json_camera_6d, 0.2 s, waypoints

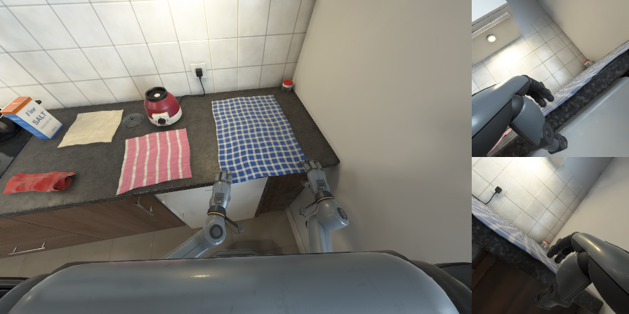R 303 70 717, -5 -18 98, -3 -98 -18, 68, tips 17 5 124, 27 89 125, 6 90 125, -16 87 121. L -36 114 686, 7 -19 98, -7 98 19, 66, tips 17 -4 124, 27 -87 125, 6 -87 125, -16 -87 121. Base. Head -2 55. Camera 1521, 0 -57 -82
{"right": {"position": [0.303, 0.070, 0.717], "rotation": [-0.999, 0.036, -0.039, -0.029, -0.983, -0.180], "gripper": 0.068, "thumb": [0.017, 0.005, 0.124], "index": [0.027, 0.089, 0.125], "middle": [0.006, 0.090, 0.125], "ring": [-0.016, 0.087, 0.121]}, "left": {"position": [-0.036, 0.114, 0.686], "rotation": [0.994, 0.087, -0.059, -0.075, 0.979, 0.191], "gripper": 0.066, "thumb": [0.017, -0.004, 0.124], "index": [0.027, -0.087, 0.125], "middle": [0.006, -0.087, 0.125], "ring": [-0.016, -0.087, 0.121]}, "base": [0.000, 0.000, 0.000], "head": [-0.033, 0.961]}

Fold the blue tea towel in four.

{"right": {"position": [0.304, 0.064, 0.720], "rotation": [-0.999, 0.038, -0.038, -0.029, -0.973, -0.231], "gripper": 0.062, "thumb": [0.017, 0.008, 0.124], "index": [0.027, 0.086, 0.125], "middle": [0.006, 0.085, 0.125], "ring": [-0.016, 0.084, 0.121]}, "left": {"position": [-0.033, 0.108, 0.689], "rotation": [0.994, 0.086, -0.061, -0.068, 0.968, 0.242], "gripper": 0.060, "thumb": [0.017, -0.007, 0.124], "index": [0.027, -0.086, 0.125], "middle": [0.006, -0.086, 0.125], "ring": [-0.016, -0.084, 0.121]}, "base": [0.000, 0.000, 0.000], "head": [-0.033, 0.961]}
